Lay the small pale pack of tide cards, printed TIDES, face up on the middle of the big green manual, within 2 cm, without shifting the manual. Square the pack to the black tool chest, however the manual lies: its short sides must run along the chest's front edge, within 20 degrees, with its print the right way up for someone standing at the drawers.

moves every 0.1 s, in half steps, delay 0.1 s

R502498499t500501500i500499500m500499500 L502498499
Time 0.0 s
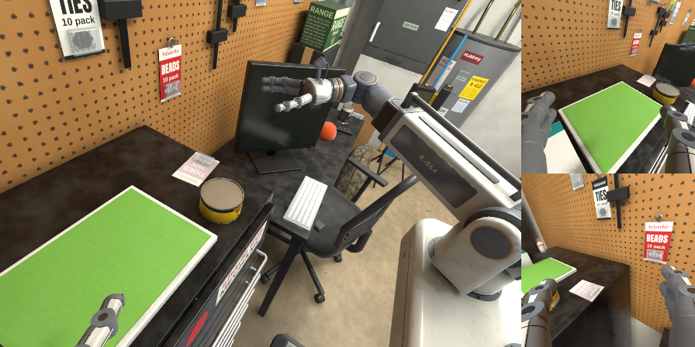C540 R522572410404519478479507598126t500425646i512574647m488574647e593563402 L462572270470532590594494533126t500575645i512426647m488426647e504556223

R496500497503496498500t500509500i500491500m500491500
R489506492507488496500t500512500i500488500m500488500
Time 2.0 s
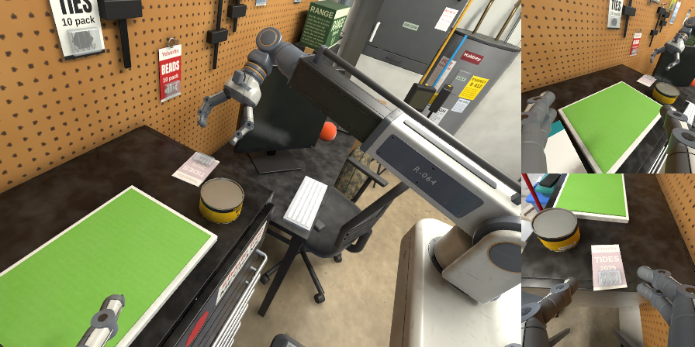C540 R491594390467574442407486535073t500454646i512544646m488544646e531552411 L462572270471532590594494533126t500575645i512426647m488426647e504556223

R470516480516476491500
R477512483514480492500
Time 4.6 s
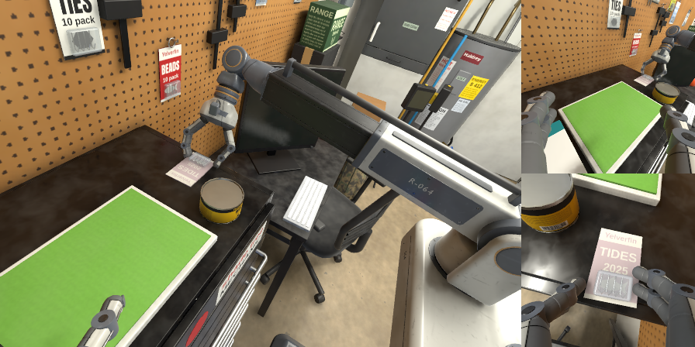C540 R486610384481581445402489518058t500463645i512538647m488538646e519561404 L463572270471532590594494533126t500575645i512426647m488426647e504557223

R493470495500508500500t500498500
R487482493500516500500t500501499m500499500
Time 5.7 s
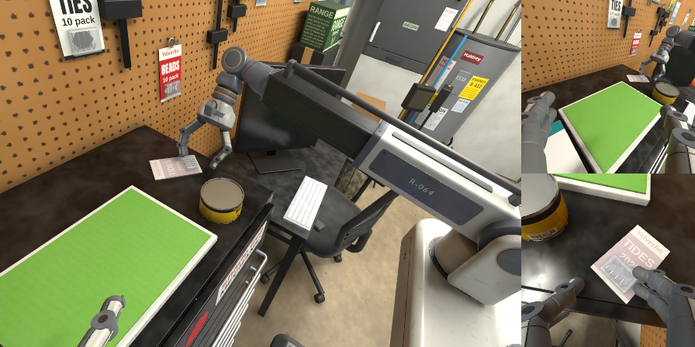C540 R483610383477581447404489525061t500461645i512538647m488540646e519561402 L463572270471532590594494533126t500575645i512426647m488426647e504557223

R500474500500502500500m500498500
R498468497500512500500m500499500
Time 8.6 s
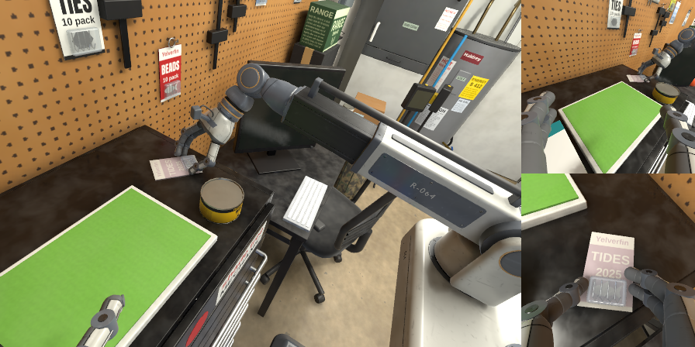C540 R477610379449582473440490580045t500468645i512526645m488534647e530562384 L462572270471532590594494533126t500575645i512426647m488426647e504556223

R501498502
R501496502
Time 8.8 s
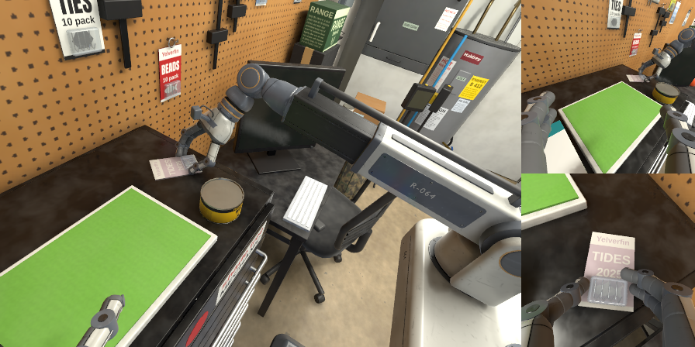C540 R477610379449582473440489580043t500468645i512523644m488535647e530562384 L462572270471532590594494533126t500575645i512426647m488426647e504556223

R503494501
R502492499m500487497
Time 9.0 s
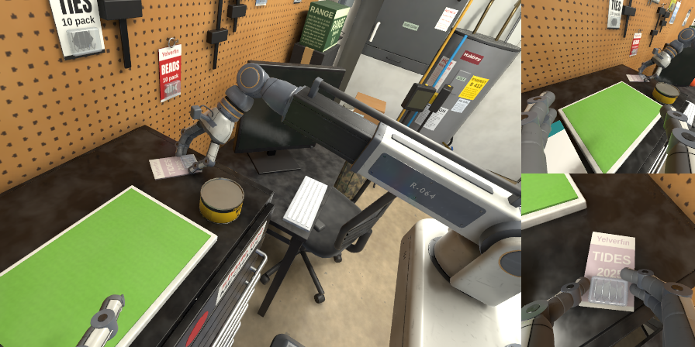C540 R477610379449582473440489579043t500469645i512523644m488535647e530562384 L462572270471532590594494533126t500575645i512426647m488426647e504556223

R502484495497504499500
R498474488497508499500
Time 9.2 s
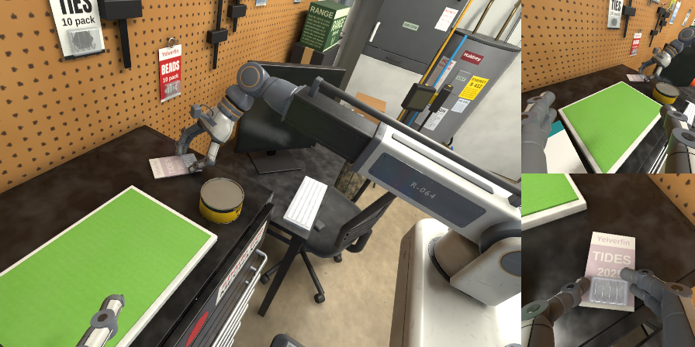C540 R477609379449582473441490580042t500469645i512523644m488535647e530561384 L462572270471532590594494533126t500575645i512426647m488426647e504556223

R494458473498514501500
R491448464500518500500
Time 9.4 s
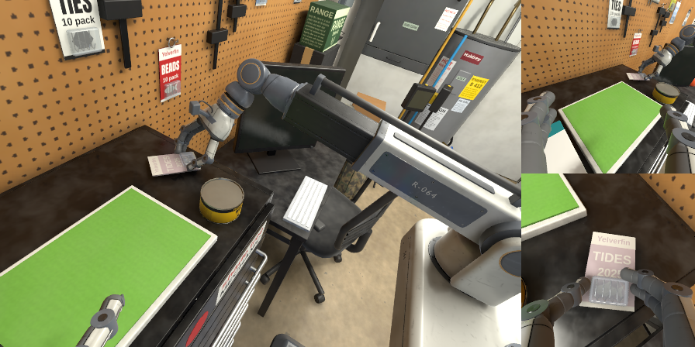C540 R476604376448581475445491583042t500470645i512523644m488536647e530557381 L462572270471532590594494533126t500575645i512426647m488426647e504556223

R493462472500512500500
hold
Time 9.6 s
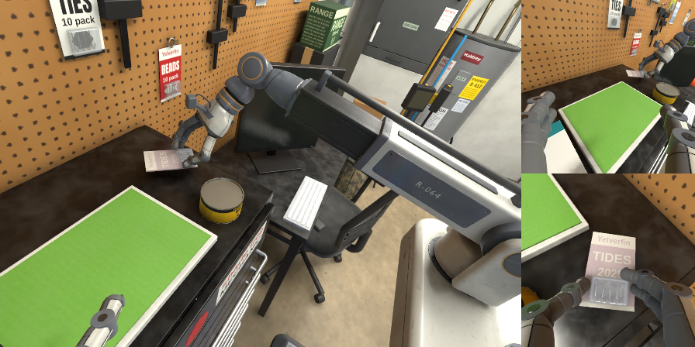C540 R475600373447582478450490586042t500470645i512523644m488536647e530554376 L462572270471532590594494533126t500575645i512426647m488426647e504556223

hold
hold
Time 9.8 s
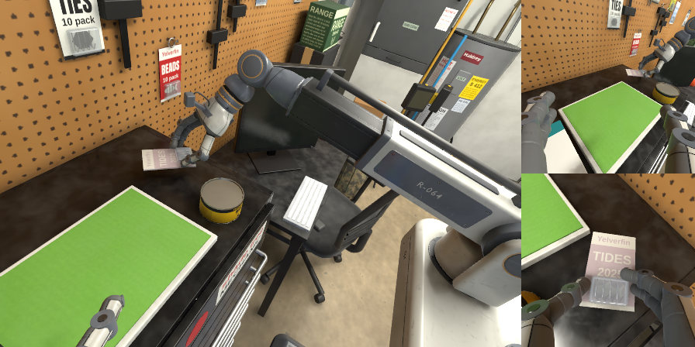C540 R475600373447582478450491586042t500470645i512523644m488536647e530554376 L462572270471532590594494533126t500575645i512426647m488426647e504556223

hold
hold
R496484477500510500500
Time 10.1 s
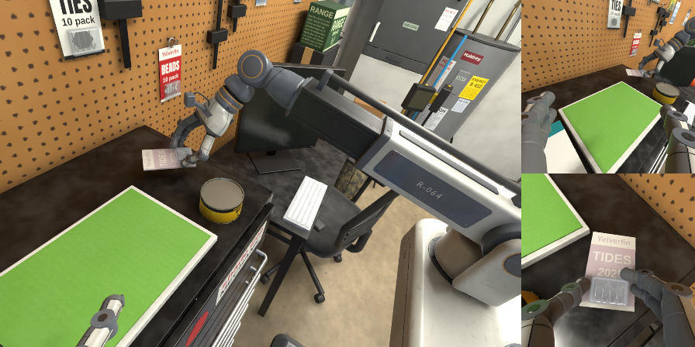C540 R475600373447582478450491586042t500470645i512523644m488536647e530554376 L462572270471532590594494533126t500575645i512426647m488426647e504556223

R488472450500520500500
R483470425500528500500
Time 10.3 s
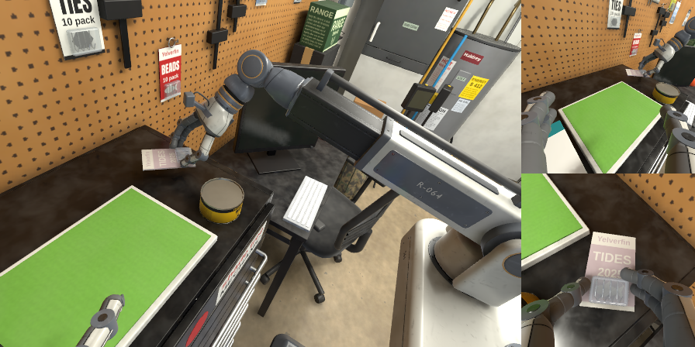C540 R474598370446582481454491588042t500470645i512523644m488536647e530552370 L462572270471532590594494533126t500575645i512426647m488426647e504556223

R479474411498532501500
R481484401498534501500
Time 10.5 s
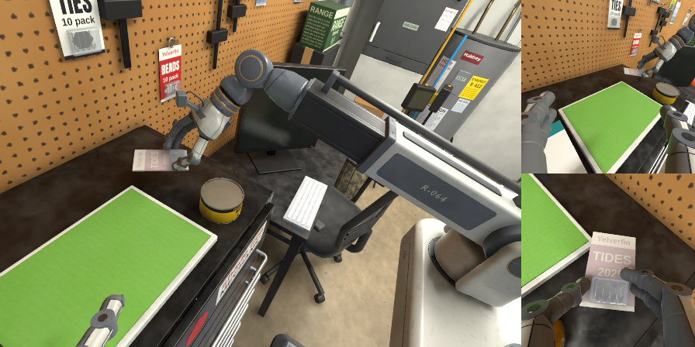C540 R471595361444582487465491593042t500470645i512523644m488536647e529550359 L462572270471532590594494533126t500575645i512426647m488426647e504556223

R484490399501534502500
R489492398501532502500
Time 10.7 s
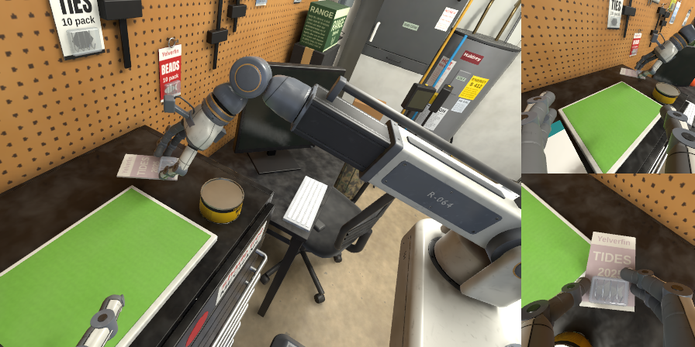C540 R469594350442582494477491597042t500470645i512523644m488536647e528549346 L462572270471532590594494533126t500575645i512426647m488426647e504556223

R493494398498532501500
R495496397497534499500
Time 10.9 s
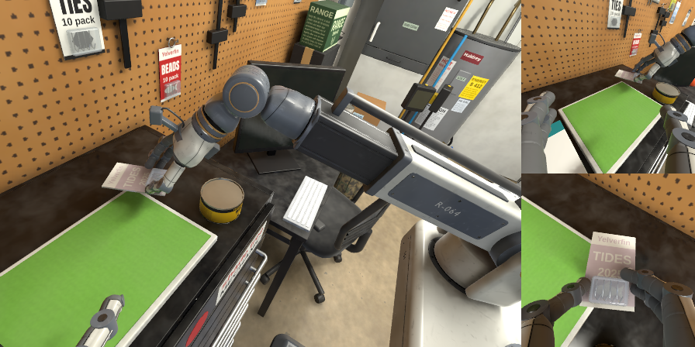C540 R468594339442581502489490599042t500470645i512523644m488536647e528549333 L462572270471532590594494533126t500575645i512426647m488426647e504556223

R495500397498534501500
R496508399498534501500
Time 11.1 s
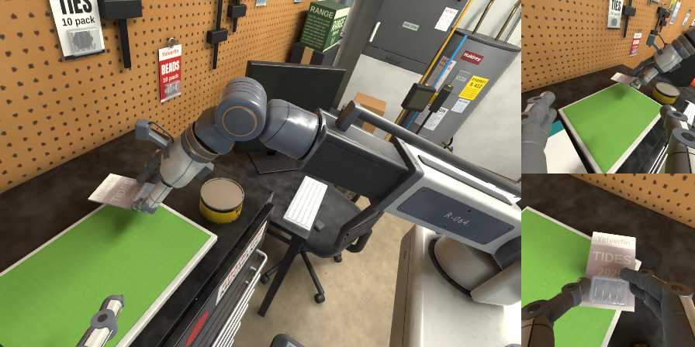C540 R467594328443582509502490600042t500470645i512523644m488536647e526549321 L462572270471532590594494533126t500575645i512426647m488426647e504556223

R496518403497532499500
R497528421497528499500
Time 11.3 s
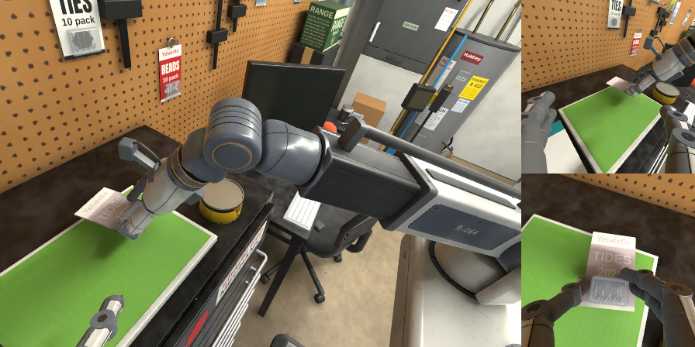C540 R466595317444581516514491599042t500470645i512523644m488536647e524550309 L462572270471532590594494533126t500575645i512426647m488426647e504556223

R497534442500524500500
R500534463500518500500
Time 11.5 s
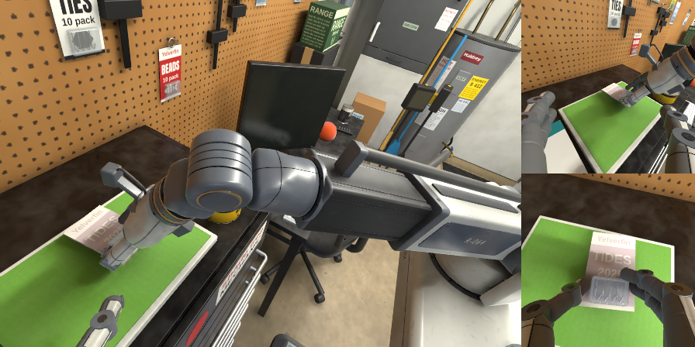C540 R466599309446582521524491597042t500470645i512523644m488536647e522554301 L462572270471532590594494533126t500575645i512426647m488426647e504556223

R502530478498512501500
R501520490498506501500
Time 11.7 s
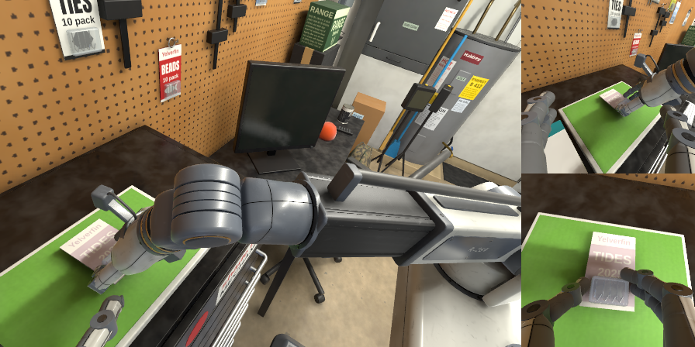C540 R466603306448581525530491595042t500470645i512523644m488536647e522557297 L462572270471532590594494533126t500575645i512426647m488426647e504556223

R502510495500504500500
R503504496
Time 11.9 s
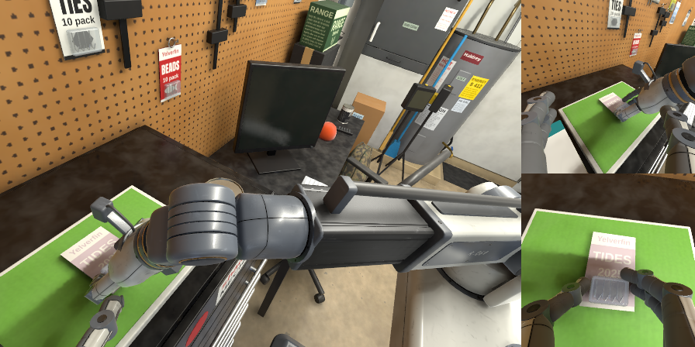C540 R466605305448581526532491594042t500470645i512523644m488536647e521558296 L462572270471532590594494533126t500575645i512426647m488426647e504556223

hold
hold
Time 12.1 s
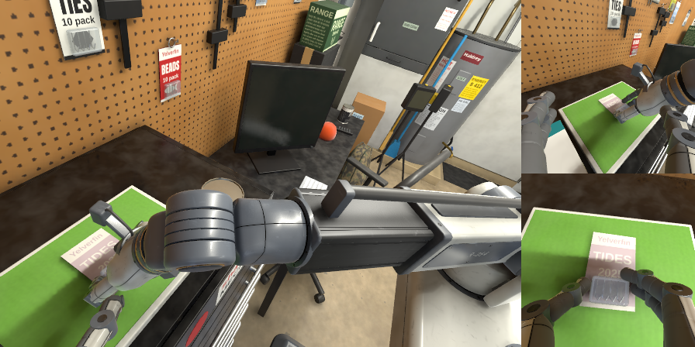C540 R466605304448581527533490594042t500470645i512523644m488537647e521558296 L462572270471532590594494533126t500575645i512426647m488426647e504556223

R503498501t500509498
R503496501t500501500i500507502m500493499
R503494501t500487501i500520503m500506500
